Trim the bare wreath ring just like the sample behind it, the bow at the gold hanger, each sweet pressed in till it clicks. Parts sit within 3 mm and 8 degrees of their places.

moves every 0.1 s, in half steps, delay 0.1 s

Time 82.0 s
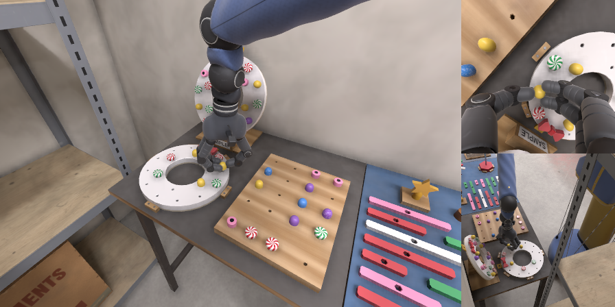C539 R493608366495600499402495483009t500483658i515515660m485515660e563476292

hold
hold
hold
R498506498t500504498i500495497m500495497
R498516498t500509495i500491494m500490494
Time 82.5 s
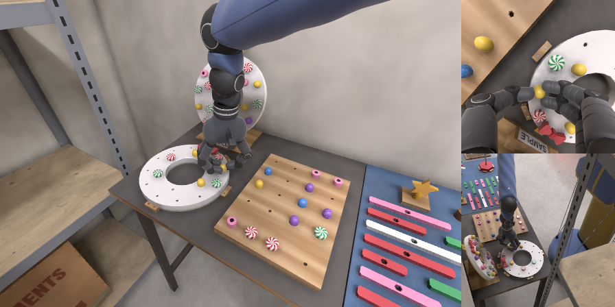C539 R493610366495600499402495483009t500483658i515515660m485515660e563477292

R498522500t500515491i500486491m500486491
R498526500t500516491
R498526500500500498500t500517490i500487493m500486493
Ri500486494
R498524498
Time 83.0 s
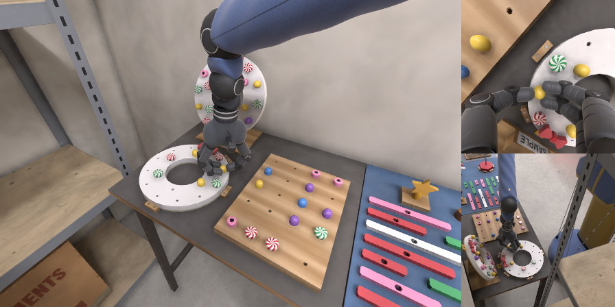C539 R493612366495600500402495483010t500483657i515515658m485515659e562479293

hold
R498522498t500512494i500489496m500489496
R498512498t500504498i500496499m500496499
R498502498t500499500i500501500m500501500
R498500498t500498500i500502500m500502500
R498498498t500496500i500504500m500504500
R496494498t500496500i500504500m500504500
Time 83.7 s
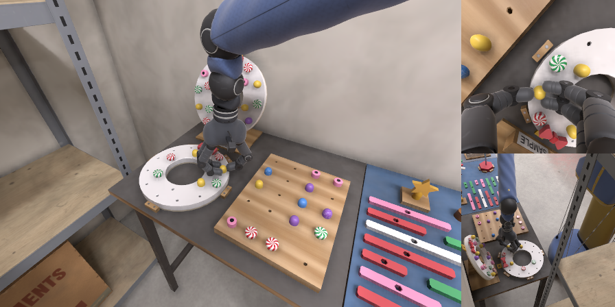C539 R494612366495600499402495483012t500481657i515516658m485516659e562479293

R496488498t500497500m500504500
R498480498t500498501i500502501m500503501
R498474498i500502501
R498468498t500499501i500502501m500502501
R500466498t500499501i500502501
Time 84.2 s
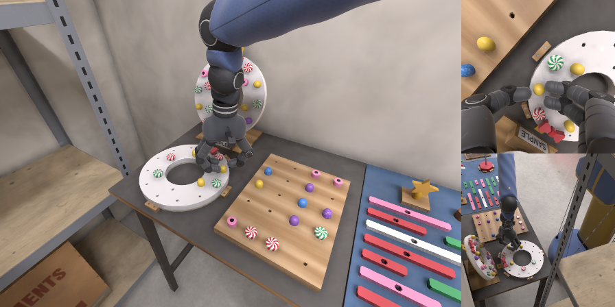C539 R493608366495600500402495483021t500477658i515520659m485521659e563477292

R514466495e509480493
R531472490e519478486
R553480482500500498500
R570488474
R588488473500500498500
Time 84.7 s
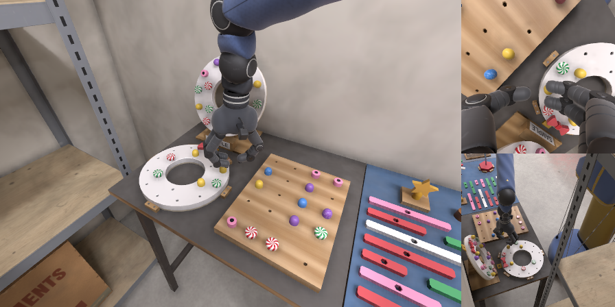C539 R502601363496600500402496483023t500476659i515522660m485522660e568471289

R598494470e560492453
R600496468500500498500e558490451
R600496468e554492452
R600498468500500498500e556494447
R598498470500500498500e550494450
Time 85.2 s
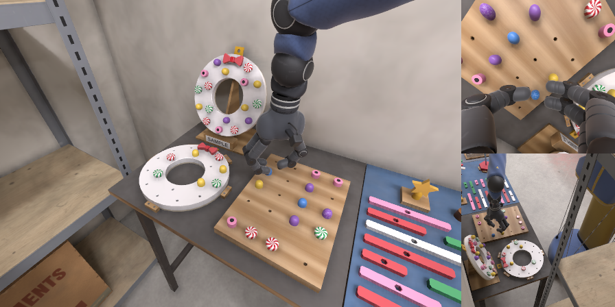C539 R529600355497600500401497483023t500476659i515522660m485522660e585468275

R590500473500500496500
R576502476
R555504482
R539506487500500498500
R517504493
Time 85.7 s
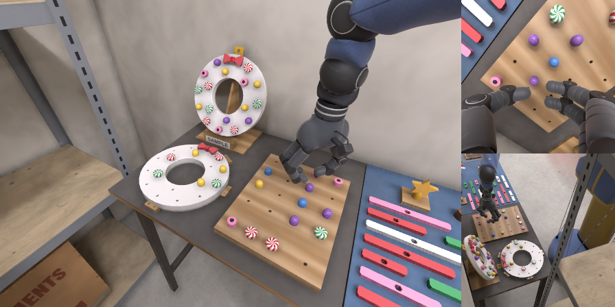C539 R550601349499600500401499483023t500476659i515522660m485522660e596466263

hold
hold
R498514498
R500532498
R500538498
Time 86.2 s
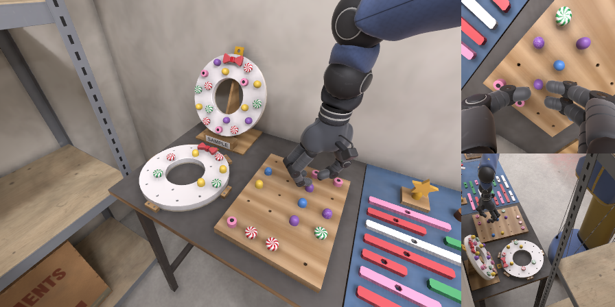C539 R551604348499600500401499483023t500476659i515522660m485522660e597468262

R498530500
R498522500
R498514498
R496504498
Re496500504
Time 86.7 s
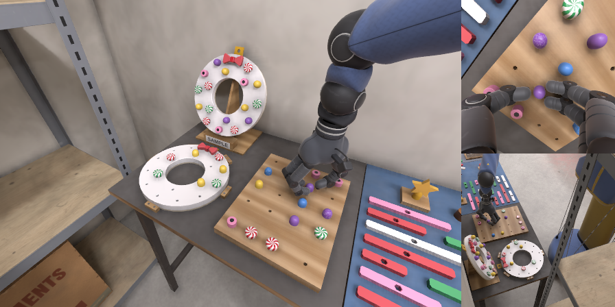C539 R552611348499600500401499483023t500476659i515522660m485522660e597473263

R498496500
Rt500505500i500496500m500496500
Rt500506500
Ri500495500m500495500
Rt500503500i500495500m500495500
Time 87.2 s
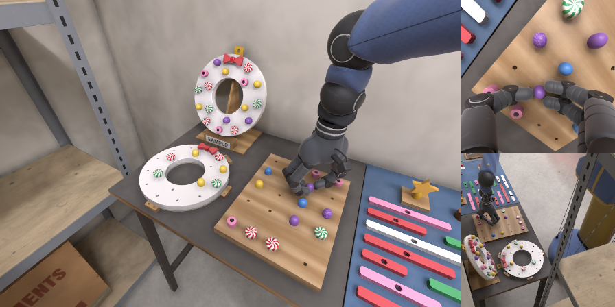C539 R552611348499600500401499483015t500481659i515519660m485519660e596472264

Rt500503500
Rt500501498i500499499m500499499
Rt500505496i500496497m500496497
Rt500504497i500497498
Rt500503498
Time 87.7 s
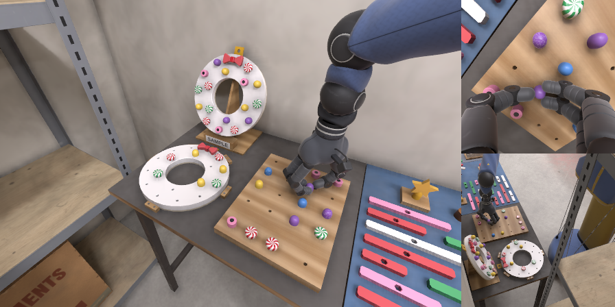C539 R552611348499600500401499483010t500483657i515515659m485516659e596472264

R498490498t500504498
R498478498i500496498m500495497
R498468500m500495498
R494462498t500506498i500495498m500494498
R480458498
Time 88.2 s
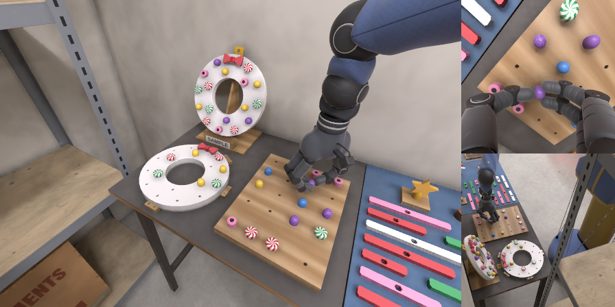C539 R552607348499600500401499483010t500483657i515515659m485516659e597470263

R464458497
R440466497e483486517
R417478495t500504498i500495498e476492526
R399486494498500502500e469500535
R393492490i500496498e467506537
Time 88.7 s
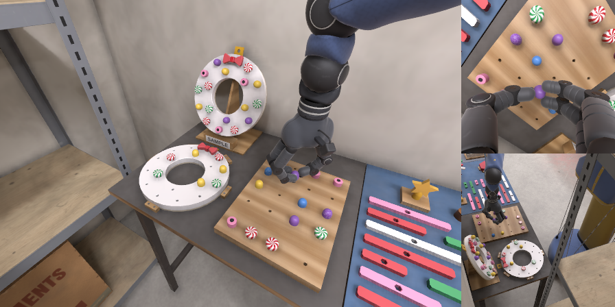C539 R537599348499600500401499483009t500484658i515515660m485516660e594466266

R389496491500500502500e461510541
R387498491500500502500t500503499m500495498e457512544
R385498491e453516546
R387498491498500502500i500497499e449514546
R387498493e449510544
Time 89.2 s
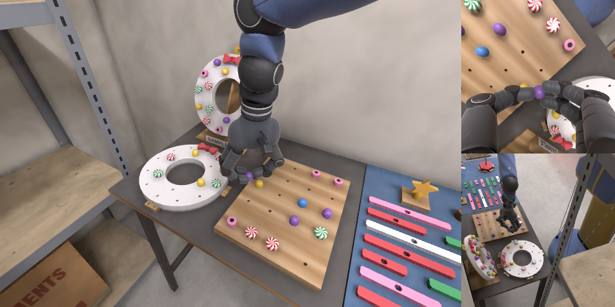C539 R508599345498600500401498483009t500483658i515515660m485515660e583467277

R389496493500500502500m500496498e445514544
R399500492500500502500e453514538
R413502493
R435504493498500504500t500502499
R456506495
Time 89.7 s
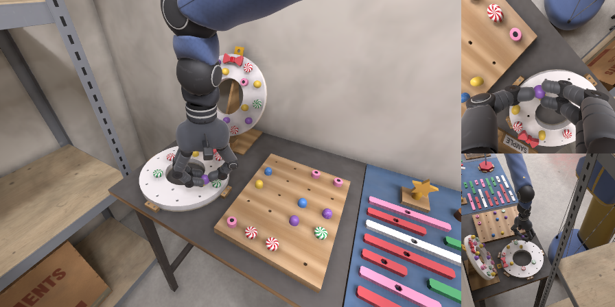C539 R482599344496600499401496483009t500483658i515515660m485515660e568469288

R478504498
Ri500498499
hold
hold
R502512496
R505526492
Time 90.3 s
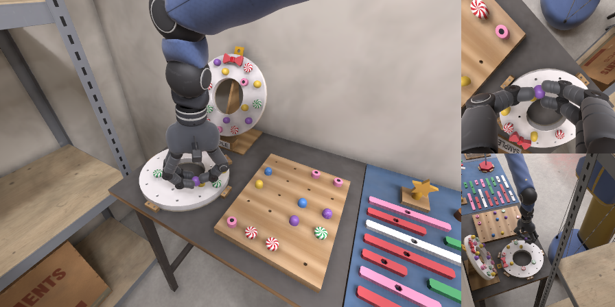C539 R478600344495600499402495483009t500483658i515515660m485515660e565471290

R505532492
R502528496
R500526498
R498522498
R498514498
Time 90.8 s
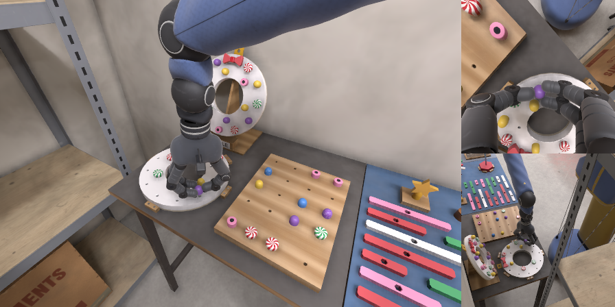C539 R479608343495600499402495483009t500483658i515515660m485515660e566477290

Re496498502
R498498498502500500500
hold
hold
hold
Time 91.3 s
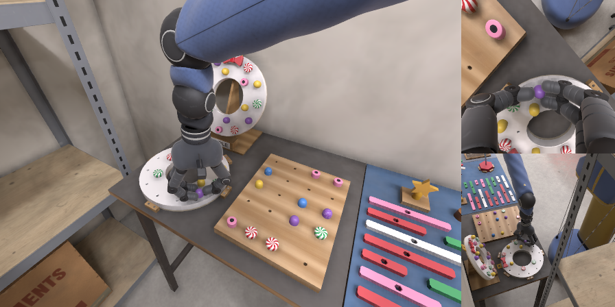C539 R479610342495600500402495483009t500483658i515514660m485515660e566477291

R498506500t500503499i500497498m500495497
R498514500t500507496i500494496m500492495
R498522498t500511494i500491495m500489493
R498528498t500513493i500490495m500488493
R498526498t500516492i500488495
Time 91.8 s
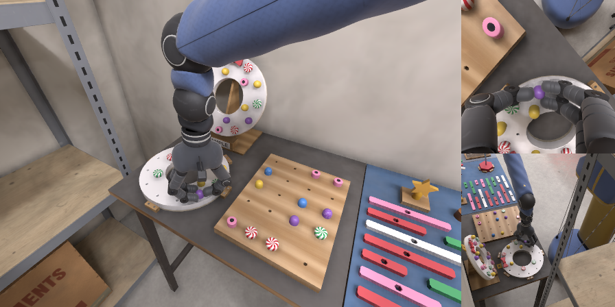C539 R479611342495600500402495483010t500482657i515514658m485515658e566478291

Rt500517491i500487494m500486494
R498524500
Ri500487495
R498522498t500513494i500490496m500490496
R498512498t500504498i500496499m500496499
R498502498t500499500i500501500m500501500
R498500498t500498500i500502500m500502500
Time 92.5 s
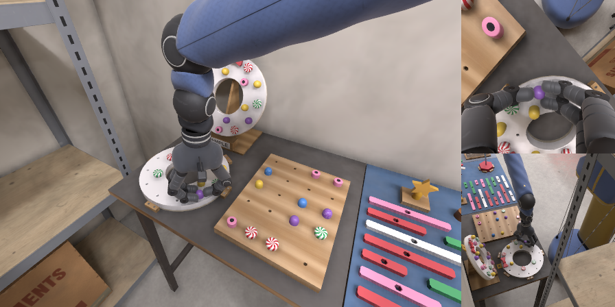C539 R479611342495600500402495483010t500482657i515514658m485515658e566479291

Rt500496500i500504500m500504500
R498494500
R498488498t500497500i500503500m500503500
R496480498t500498501i500503501m500503501
R496474498
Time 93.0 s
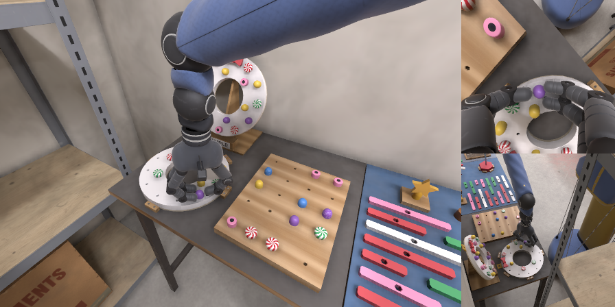C539 R479610342495600500402495483018t500478656i515519658m485519658e566478291

R498468500t500499502i500503502m500502502
R500466498m500502501
R514468495500500498500
R531472490
R551480480500500498500e540480471
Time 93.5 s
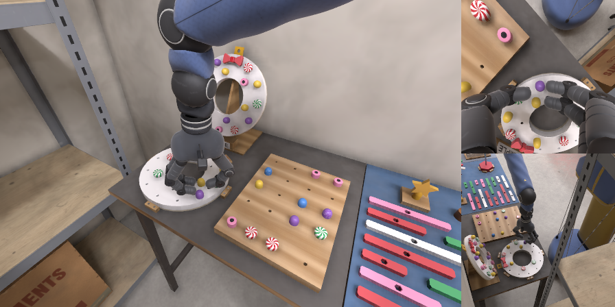C539 R481603342496600500402496483023t500477659i515522660m485522660e568474289

R568486473e547478462
R584490469500500498500e560486451
R592494467e566496445
R598498466500500498500e569496438
R598498466500500496500e563492439
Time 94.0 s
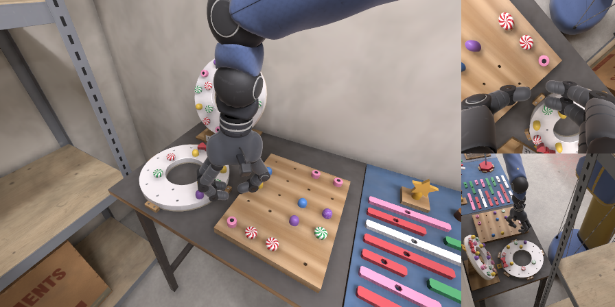C539 R503600334497600500401497483023t500477659i515522660m485522660e582469277

R598498466e561494437
R596496466e561494433
R588500469e553498438
R574504472500500496500e540502451
R555506480e529504464
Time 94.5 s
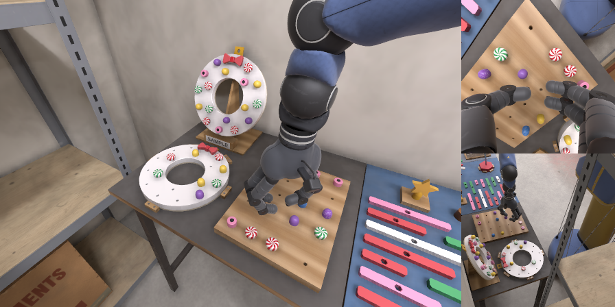C539 R528600325498600500401498483023t500477659i515522660m485522660e599466260

R535506487e516504479
R515504493
hold
hold
hold
R500514500
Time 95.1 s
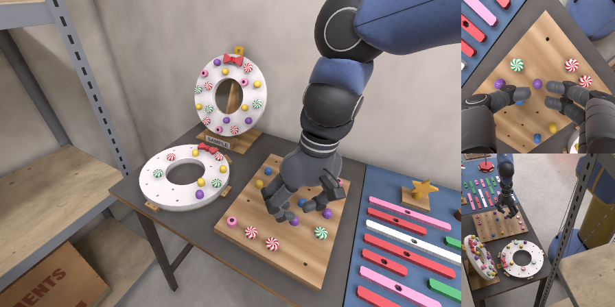C539 R535602323499600500401499483023t500477659i515522660m485522660e603467254

R502530500
R502536500
R500532500
R498524500
R498514498
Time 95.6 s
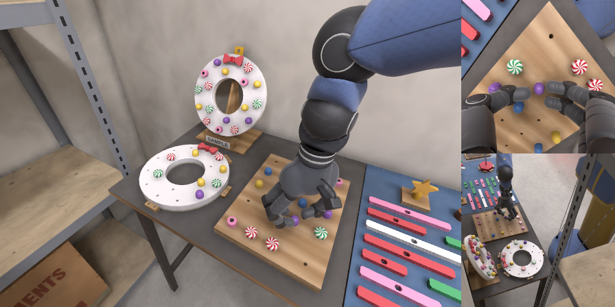C539 R536609323499600500401499483023t500477659i515522660m485522660e603471255

R498506498
hold
hold
Rt500505500i500496500m500496500
Rt500506500
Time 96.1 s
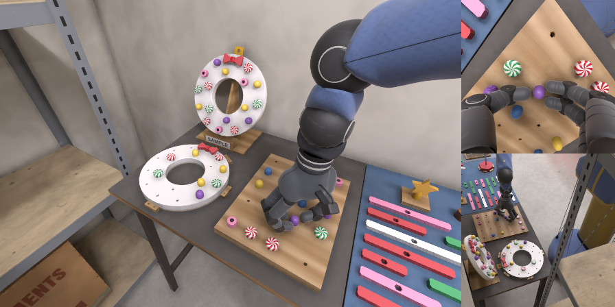C539 R536612323499600500401499483023t500477659i515522660m485522660e603473256

Ri500495500m500495500
Rt500503500i500495500m500495500
Rt500498500i500501500m500501500
Rt500502498i500498499m500498499
Rt500508494i500494496m500494496
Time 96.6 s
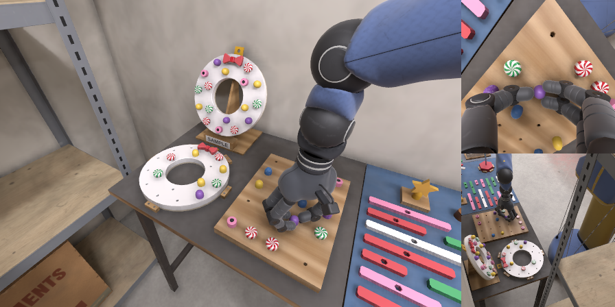C539 R536612323499600500401499483013t500481659i515517660m485517660e603473256

Rt500514492i500488494m500488494
R498496498t500512494i500490495m500490495
R498488498m500490496
R498478498t500511495i500490496
R498468500t500509495i500491496m500491496
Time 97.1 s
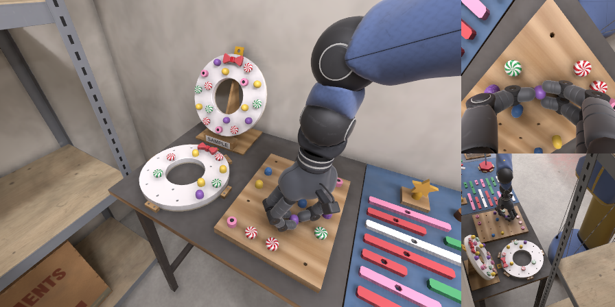C539 R536610323499600500401499483009t500484657i515515659m485516659e603473255

R494462500t500508495i500492496m500492496e496476500
R482458503t500507496i500493496m500493496
R467460511500502500500t500506497i500494497m500494497
R445468516t500505497
R426476524498502502500i500495497m500495497
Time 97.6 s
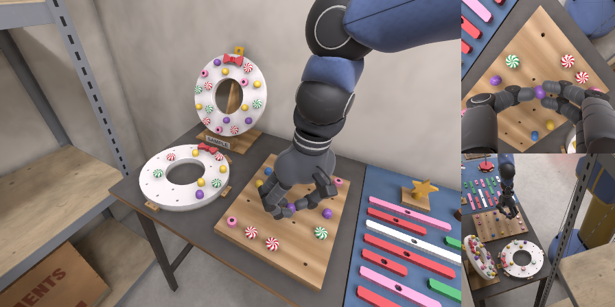C539 R531601325499600501401499484009t500484658i515515660m485515660e602467256

R410486529498502502500e452504558
R402492532500504500500t500505498i500495498e441504567
R400496532500504500500e437508567
R400498532500502502500e439510561
R398498532500502502500
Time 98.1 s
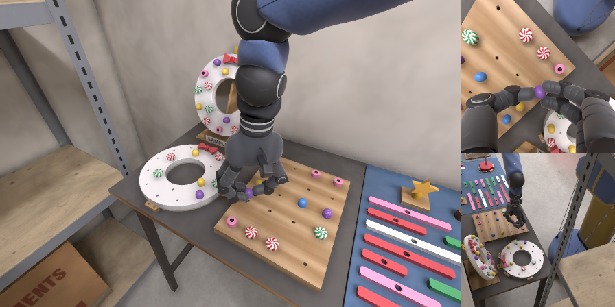C539 R507599333499600499401498487009t500484658i515515660m485515660e588467272

R400496534500502502500
R400496534500502502500
R400498532502504502500e432514552
R398498532502504502500t500504498e424514552
R400498532e426514548
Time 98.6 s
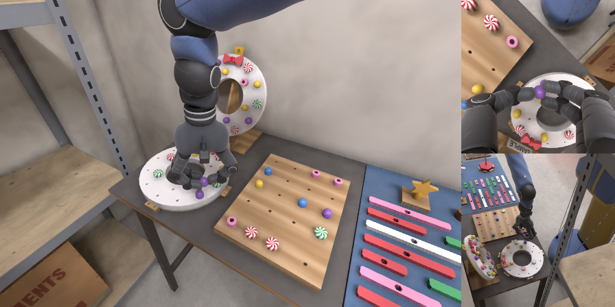C539 R481598342497600500401497489009t500484658i515515660m485515660e569470288

R408500529500502502500i500496498e431516542
R422502524e442514533
R443504519500502502500
R461506511
R480502506502502502500
